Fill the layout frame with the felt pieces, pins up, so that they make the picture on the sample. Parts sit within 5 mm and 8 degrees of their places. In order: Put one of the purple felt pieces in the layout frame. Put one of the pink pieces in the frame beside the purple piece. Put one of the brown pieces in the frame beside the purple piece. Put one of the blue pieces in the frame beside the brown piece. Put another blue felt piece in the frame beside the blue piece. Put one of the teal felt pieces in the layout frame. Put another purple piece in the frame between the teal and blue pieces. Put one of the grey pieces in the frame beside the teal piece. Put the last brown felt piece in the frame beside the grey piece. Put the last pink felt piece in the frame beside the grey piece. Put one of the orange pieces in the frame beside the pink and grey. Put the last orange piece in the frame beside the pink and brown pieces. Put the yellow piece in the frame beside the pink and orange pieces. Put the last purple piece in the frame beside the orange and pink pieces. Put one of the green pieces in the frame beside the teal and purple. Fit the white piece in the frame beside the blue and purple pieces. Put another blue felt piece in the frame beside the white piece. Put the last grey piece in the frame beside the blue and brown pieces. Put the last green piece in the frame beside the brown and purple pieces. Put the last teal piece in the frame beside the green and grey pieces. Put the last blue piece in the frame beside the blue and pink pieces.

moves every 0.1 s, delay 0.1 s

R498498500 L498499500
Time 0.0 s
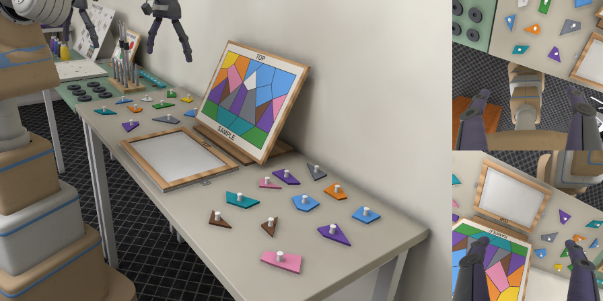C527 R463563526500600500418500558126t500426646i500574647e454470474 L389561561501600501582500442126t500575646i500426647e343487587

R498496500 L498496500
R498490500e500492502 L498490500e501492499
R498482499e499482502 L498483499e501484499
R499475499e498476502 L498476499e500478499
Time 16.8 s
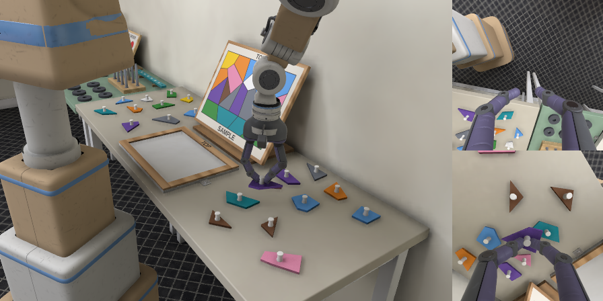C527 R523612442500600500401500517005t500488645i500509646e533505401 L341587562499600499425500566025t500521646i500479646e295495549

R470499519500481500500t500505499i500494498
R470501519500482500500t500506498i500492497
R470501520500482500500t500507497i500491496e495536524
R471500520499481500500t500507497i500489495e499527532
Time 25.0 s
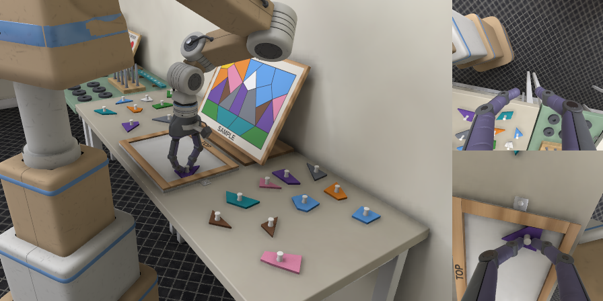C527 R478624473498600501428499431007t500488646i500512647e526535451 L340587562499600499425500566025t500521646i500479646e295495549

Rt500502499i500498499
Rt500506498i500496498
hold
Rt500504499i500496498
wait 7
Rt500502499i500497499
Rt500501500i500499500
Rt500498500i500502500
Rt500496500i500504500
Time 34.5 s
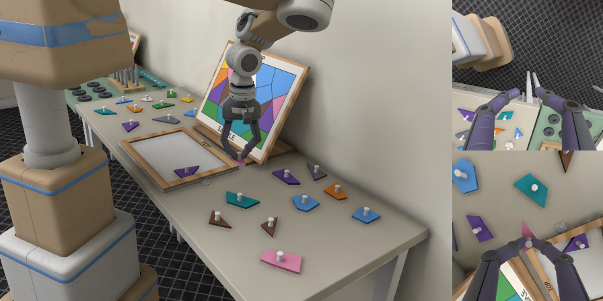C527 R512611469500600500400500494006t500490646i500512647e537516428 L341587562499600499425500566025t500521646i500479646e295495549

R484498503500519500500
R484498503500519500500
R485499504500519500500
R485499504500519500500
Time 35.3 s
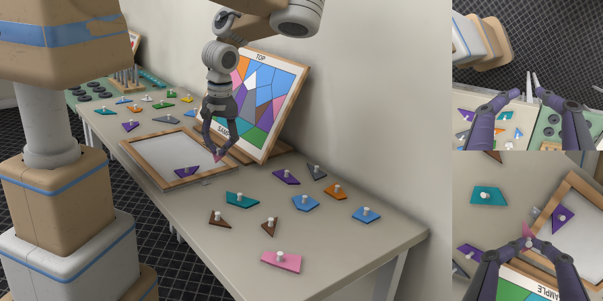C527 R500611473500600500412500547006t500490646i500512647e536521438 L341587562499600499425500566025t500521646i500479646e295495549

R485501504500519500500e496502519
R485502504500519500500e496500521
R485503504500519500500
R485504503500518500500
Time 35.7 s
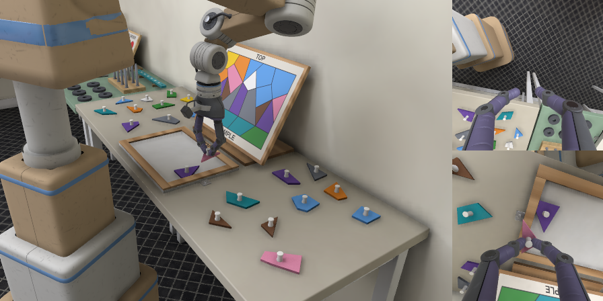C527 R493612475500600500428500570006t500490646i500512647e534522446 L341587562499600499425500566025t500521646i500479646e295495549

R486506502500516501500e493507514
R491508501500511500500
R497510500
R500509499t500503499i500493497
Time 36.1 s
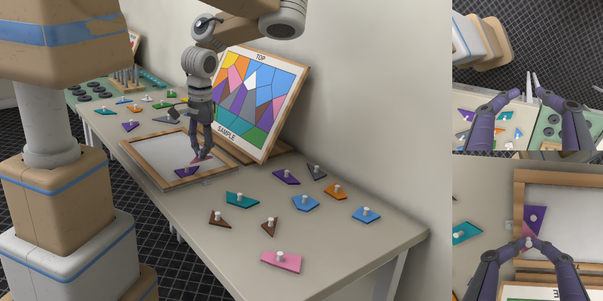C527 R489616476500600499444501583006t500490646i500512647e531524452 L341587562499600499425500566025t500521646i500479646e295495549

R500507499
R500503499
hold
hold
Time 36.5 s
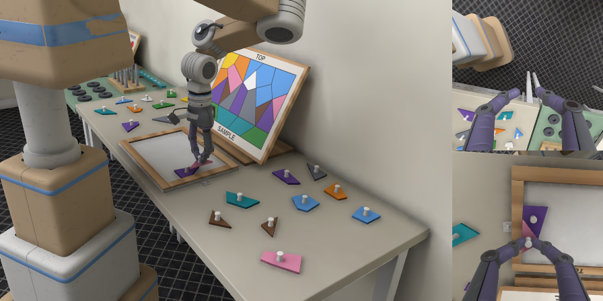C527 R489619476500600499443501582006t500490646i500512647e530526452 L341587562499600499425500566025t500521646i500479646e295495549

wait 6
R502501500
R503504500
R503505500
R502505500
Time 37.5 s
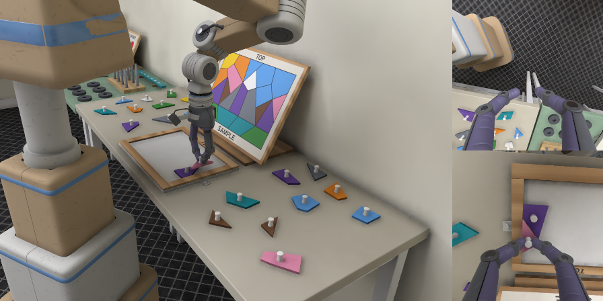C527 R489620476500600499443501582006t500490646i500512646e530527451 L341587562499600499425500566025t500521646i500479646e295495549

R501504499
R501503499
R500502499
R500501499
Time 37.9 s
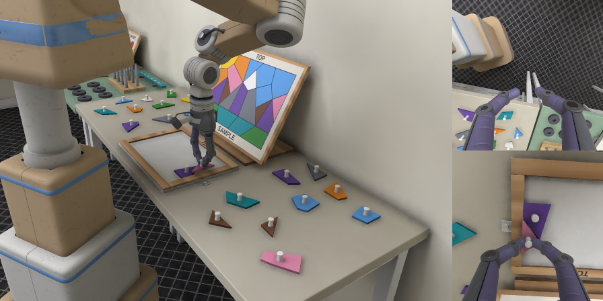C527 R490622476500600499443501582006t500490646i500512646e530528451 L341587562499600499425500566025t500521646i500479646e295495549

hold
hold
hold
R500500499
R499501499
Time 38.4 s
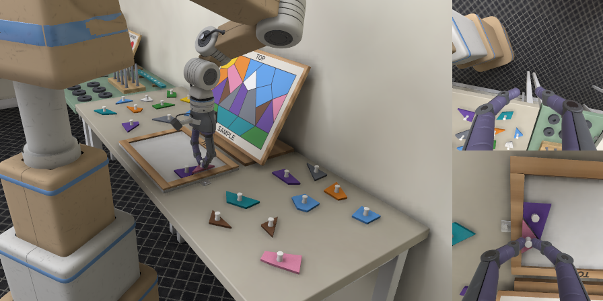C527 R490622476500600499443501582006t500490646i500512646e530528450 L341587562499600499425500566025t500521646i500479646e295495549

R499502500
R499502500
R498501499
R498501498
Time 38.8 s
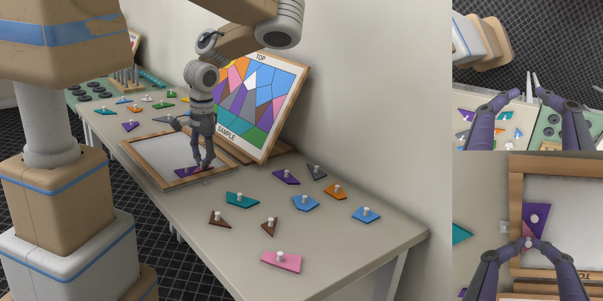C527 R490624477500600499443501582006t500490646i500512646e530529451 L341587562499600499425500566025t500521646i500479646e295495549

R499502498
R500501498
hold
hold
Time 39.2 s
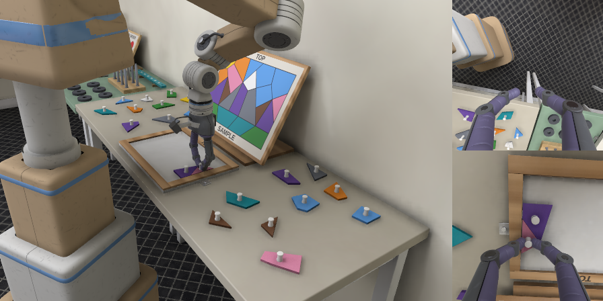C527 R489624476500600499443501582006t500490646i500512646e529529451 L341587562499600499425500566025t500521646i500479646e295495549

hold
hold
R500500498
hold
R501500498
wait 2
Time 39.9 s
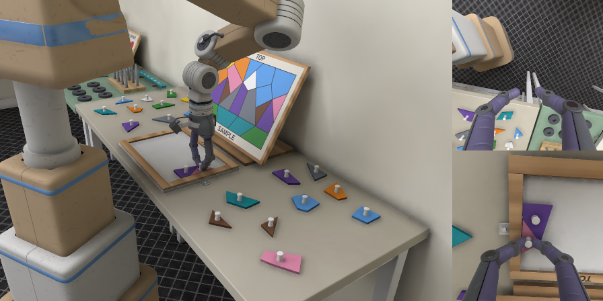C527 R489624476500600499443500582005t500490646i500512646e529529450 L340587562499600499425500566025t500521646i500479646e295495549

Rt500502500i500496499
Rt500499500i500499500
Rt500498500i500502500
Rt500495500i500504500
Rt500490500i500509500
Rt500489500i500509500
Rt500490500i500509500
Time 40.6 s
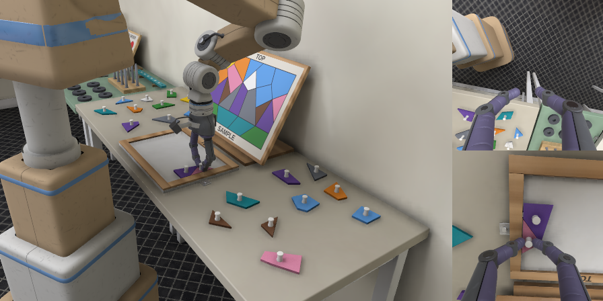C527 R489624476500600499443500582013t500486646i500515646e529529450 L340587562499600499425500566025t500521646i500479646e295495549

Rt500493500
Ri500505501
hold
Rt500500501
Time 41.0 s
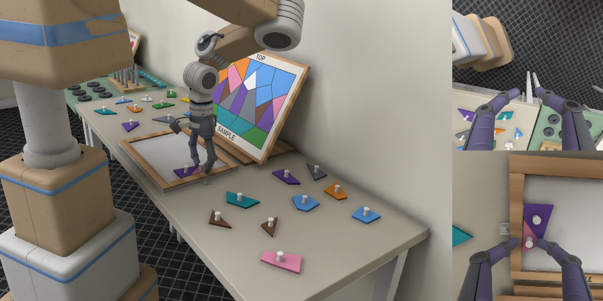C527 R490624476500600499443501582030t500476646i500522646e529529450 L341587562499600499425500566025t500521646i500479646e295495549

Rt500504500i500502501
hold
Rt500505500i500501501
Ri500500501
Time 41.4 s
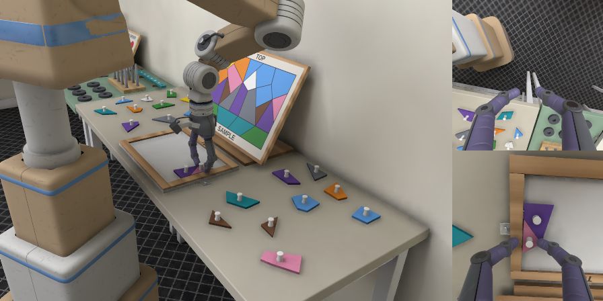C527 R490624476500600499443501582029t500478646i500523646e529529450 L341587562499600499425500566025t500521646i500479646e295495549

Rt500501500
R500497499i500500501
R499491499
R500483499i500498500
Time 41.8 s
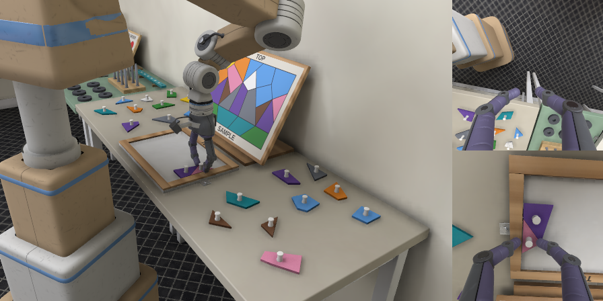C527 R489624476500600499443500582026t500480646i500523647e529529450 L341587562499600499425500566025t500521646i500479646e295495549

R501478497500499500500i500497499
R505479491500495500500
R512482482500488500500
R517487475500483500500i500499500
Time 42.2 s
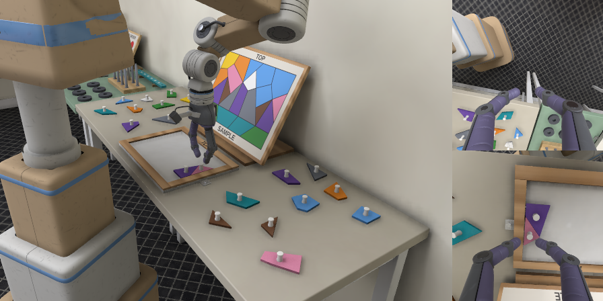C527 R490616475500600500441500581024t500480646i500521647e532525449 L340587563499600499425500566025t500521646i500479646e295495549

R518492473500482500500
R518496472500482500500
R518497473500482500500
R519497473500481500500
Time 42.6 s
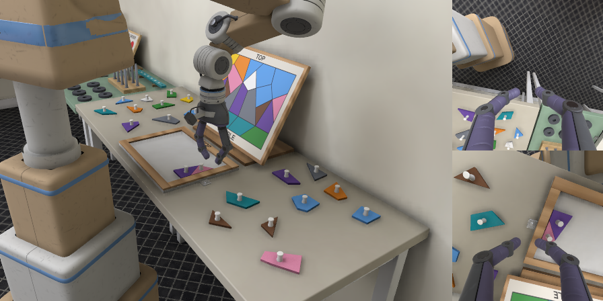C527 R497613464500600500422500563023t500480646i500520646e536519435 L341587562499600499425500566025t500521646i500479646e295495549

R519498474500481500500
R519499474500481500500
R519498474500482500500
R519497473500481500500
